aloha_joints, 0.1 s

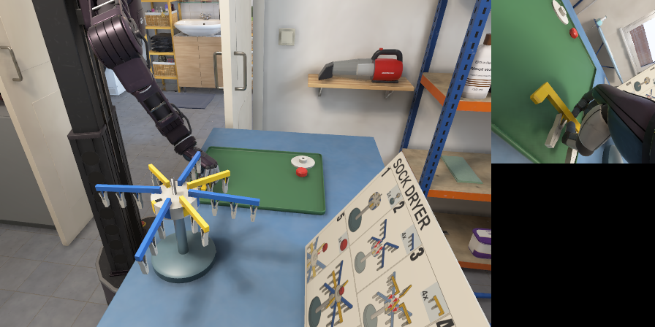R joints 38 75 -109 105 -14 -57 113, 283 -425 24, -7 -29 -95, 95 -31 2, 2, tips 14 28 90, 15 48 91, 5 37 53, -8 34 48, -18 34 44. Torso joints 853. Base. Camera 291 -1194 556, 12 85 -52, 99 -14 -1
[0.668, 1.318, -1.907, 1.840, -0.236, -0.990, 1.970, 0.03, 0.014, 0.028, 0.090, 0.015, 0.048, 0.091, 0.005, 0.037, 0.053, -0.008, 0.034, 0.048, -0.018, 0.034, 0.044, 0.853, 0.000, 0.000, 0.000]

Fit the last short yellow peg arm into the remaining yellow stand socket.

[0.724, 1.378, -1.853, 1.935, 0.013, -1.074, 1.925, 0.00, 0.015, 0.031, 0.088, 0.016, 0.045, 0.090, 0.005, 0.037, 0.053, -0.008, 0.035, 0.048, -0.018, 0.034, 0.043, 0.853, 0.000, 0.000, 0.000]
